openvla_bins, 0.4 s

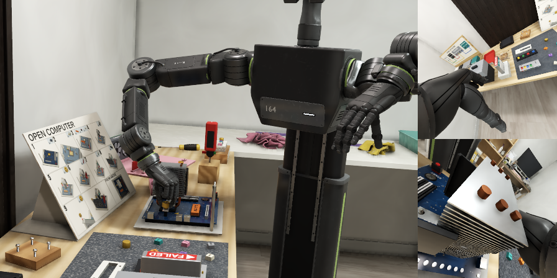R -120 183 1319, -6 98 19, 95 12 -28, 8, tips 14 24 105, 13 52 105, 6 38 59, -8 35 52, -18 34 46. L 272 10 848, -7 98 20, 89 -3 45, 81, tips 13 10 103, 18 -89 104, 3 -90 105, -11 -90 102, -24 -88 86. Base. Camera 513, 6 -98 -20

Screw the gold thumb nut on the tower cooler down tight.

128 128 128 128 128 128 47 123 111 132 127 145 133 128 128 128 128 128 128 128 128 128 128 128 128 128 128 128 255 128 128 128 128 128 128 128 128 128 128 128 128 128 128 128 128 128 128
